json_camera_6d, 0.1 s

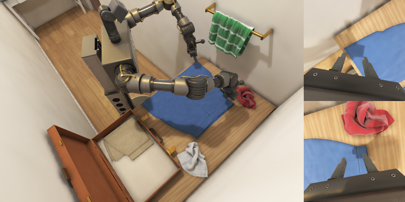R 538 -30 1154, 34 30 89, 62 64 -45, 50. L 364 -359 1355, 44 47 77, -11 88 -47, 50. Base. Camera 1927, -14 -48 -87
{"right": {"position": [0.538, -0.030, 1.154], "rotation": [0.706, -0.707, -0.033, 0.621, 0.640, -0.452], "gripper": 0.050}, "left": {"position": [0.364, -0.359, 1.355], "rotation": [0.893, -0.118, -0.434, -0.112, 0.877, -0.467], "gripper": 0.050}, "base": [0.000, 0.000, 0.000]}

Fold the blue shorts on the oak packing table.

{"right": {"position": [0.555, -0.013, 1.176], "rotation": [0.705, -0.708, -0.034, 0.620, 0.640, -0.455], "gripper": 0.050}, "left": {"position": [0.375, -0.347, 1.384], "rotation": [0.892, -0.118, -0.436, -0.112, 0.877, -0.468], "gripper": 0.050}, "base": [0.000, 0.000, 0.000]}
